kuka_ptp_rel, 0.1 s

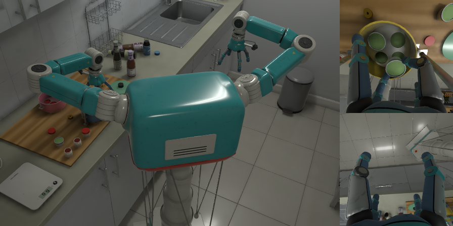R joints 81 88 -56 120 111 -100 -37, 361 -344 300, 0 0 -100, 0 100 0, 126, tips 0 -73 123, 72 0 123, 0 72 123, -72 0 123. L joints 73 74 -73 112 -89 83 62, 421 325 144, -1 3 -100, 99 14 0, 37, tips 0 24 123, 85 0 118, 0 -27 123, -76 0 121. Torso joints 522. Base. Camera -930 267 1167, 74 -17 -66, -21 -98 2

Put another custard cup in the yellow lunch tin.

L: PTP_REL {A1 -0.19, A2 -0.24, A3 -0.12, A4 -0.25, A5 -0.23, A6 -0.17, A7 0.20}
L: GRIP(22.9)
